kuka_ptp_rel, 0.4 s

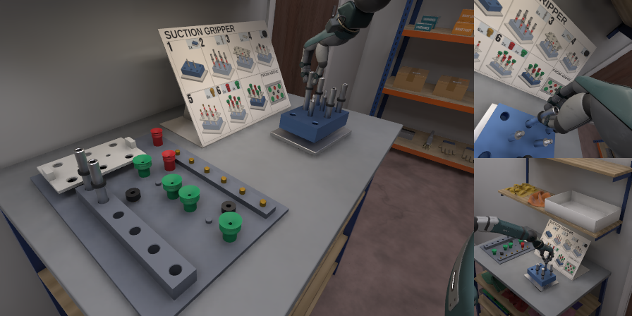R joints 19 12 104 27 0, 592 -165 158, 0 0 -100, 95 -32 0, 7, tips 15 35 124, 24 58 125, 6 57 125. Torso joints 480. Base. Camera 224 507 365, 57 -62 -54, -71 -70 5

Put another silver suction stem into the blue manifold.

PTP_REL {A1 0.06, A2 1.38, A3 2.04, A4 -3.42, A5 -0.05}
GRIP(0.0)
